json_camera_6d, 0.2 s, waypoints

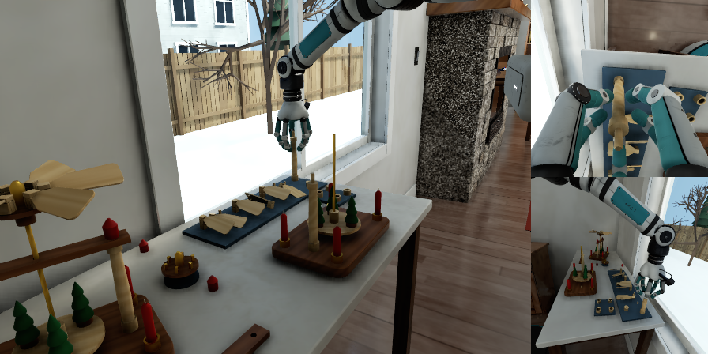R 95 -104 1234, 6 95 31, 5 31 -95, 36, tips 0 -26 146, 25 -8 146, 15 21 146, -16 21 146, -25 -8 146. Base. Camera 423, -5 -95 -31
{"arm": {"position": [0.095, -0.104, 1.234], "rotation": [0.997, -0.069, 0.026, 0.046, 0.307, -0.950], "gripper": 0.036, "thumb": [0.000, -0.026, 0.146], "index": [0.025, -0.008, 0.146], "middle": [0.015, 0.021, 0.146], "ring": [-0.016, 0.021, 0.146], "little": [-0.025, -0.008, 0.146]}, "base": [0.000, 0.000, 0.000]}

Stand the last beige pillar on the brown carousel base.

{"arm": {"position": [0.094, -0.104, 1.234], "rotation": [0.998, -0.061, 0.028, 0.046, 0.313, -0.949], "gripper": 0.026, "thumb": [0.000, -0.021, 0.146], "index": [0.019, -0.006, 0.146], "middle": [0.012, 0.016, 0.146], "ring": [-0.012, 0.017, 0.146], "little": [-0.019, -0.007, 0.146]}, "base": [0.000, 0.001, 0.000]}
